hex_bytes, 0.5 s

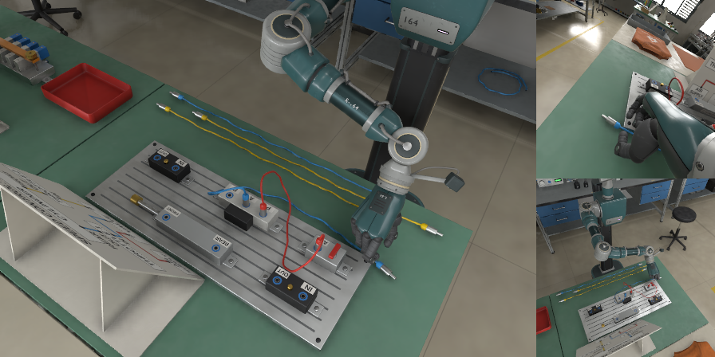R 247 748 467, 15 98 -15, -68 0 -73, 14, tips 17 26 106, 17 68 107, 7 43 74, -10 40 66, -21 39 59. Base. Camera 782, 2 75 66, 100 -3 0

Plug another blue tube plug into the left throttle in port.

87283B9B08126E37D4DA4800800800800800800800800800800800800800800800800800800
